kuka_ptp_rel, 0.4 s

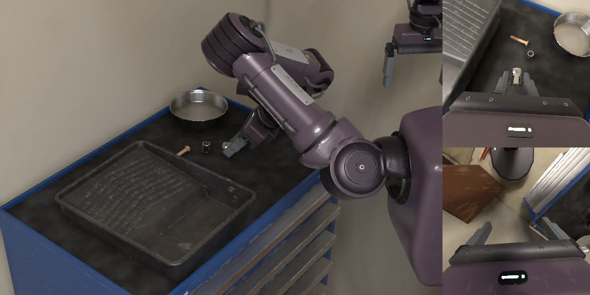R joints 147 9 -102 95 -84 55 173, 375 17 1235, 0 0 -100, 0 100 0, 110. L joints -42 139 32 120 -79 -11 39, 468 385 1023, 28 56 -78, 90 -44 0, 30. Torso joints 740. Camera -908 567 1998, 81 -9 -58, -10 -99 1

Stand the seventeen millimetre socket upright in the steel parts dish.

R: PTP_REL {A1 -0.01, A2 0.03, A3 0.02, A4 0.05, A5 0.02, A6 -0.02, A7 0.03}
L: PTP_REL {A1 2.17, A2 0.47, A3 -0.26, A4 -11.19, A5 1.30, A6 15.92, A7 -2.51}
L: GRIP(0.4)
